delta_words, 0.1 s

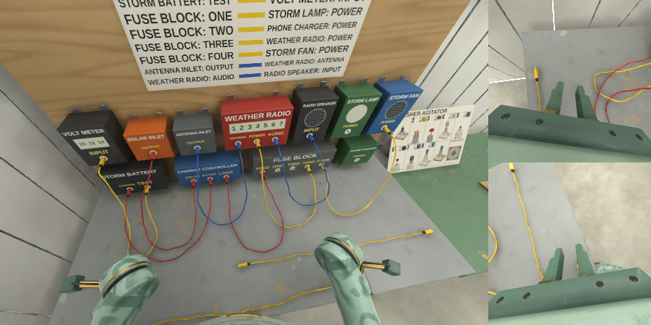R 316 597 129, 58 81 1, 1 0 -100, 23. L -314 556 93, -57 82 11, 19 0 98, 23. Base. Head 0 47. Camera 1476, 0 74 68, 100 0 0

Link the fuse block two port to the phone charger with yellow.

R near 1 tipaway 0 L up 1 tipaway 0 B481499528
